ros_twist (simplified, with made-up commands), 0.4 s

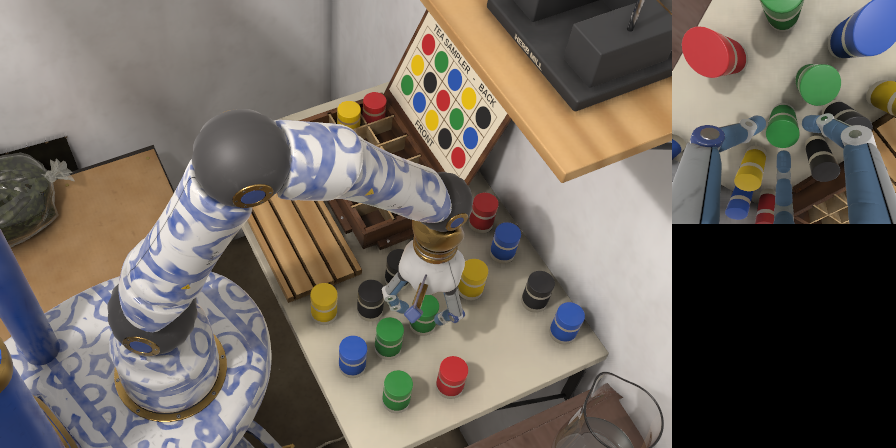R 410 -174 930, 0 0 -100, 4 100 0, 48, tips 0 -32 147, 28 16 146, -28 16 147. Base. Camera -131 -556 2054, 39 42 -82, 74 -67 1

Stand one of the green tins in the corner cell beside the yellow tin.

twist: {linear: {x: 0.000, y: -0.001, z: -0.020}, angular: {x: 0.00, y: 0.00, z: 0.00}}
gripper: {position: 0.033}
thumb: {thumb_x: 0.000, thumb_y: 0.016, thumb_z: 0.000}
index: {index_x: -0.012, index_y: -0.006, index_z: 0.000}
middle: {middle_x: 0.012, middle_y: -0.005, middle_z: 0.001}
cmd_vel: {linear: {x: 0.000, y: 0.000}, angular: {z: 0.000}}
